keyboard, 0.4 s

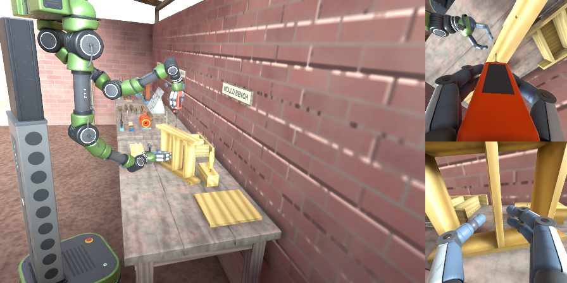R -229 612 1537, 82 0 57, 57 0 -82, 36, tips 0 -27 145, 12 26 146, -12 26 147. L -183 316 1566, 0 100 0, 43 0 90, 35, tips 0 26 144, 12 -26 146, -12 -26 146. Base. Camera 745, 3 31 95, 100 -8 0

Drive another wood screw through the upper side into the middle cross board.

L> f16 x15
